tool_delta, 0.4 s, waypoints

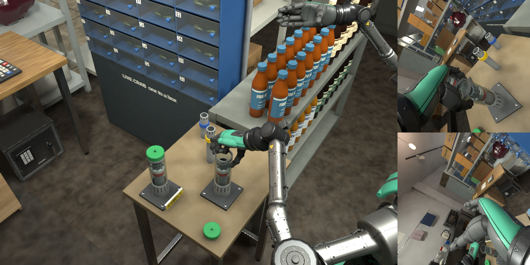R 284 462 962, -64 -12 -76, -77 6 64, 96, tips 15 -12 123, 21 106 124, 4 106 125, -13 107 122, -28 104 102. L 67 809 732, -31 95 -3, 70 20 -69, 52, tips 15 -12 124, 24 -78 126, 7 -80 125, -10 -43 56, -22 -41 51. Camera 996, -1 69 72, 100 2 0

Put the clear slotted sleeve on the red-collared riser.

R500500500t500500500 L500501501500500500504t500502500i500499500m500497500r500500500l501500501
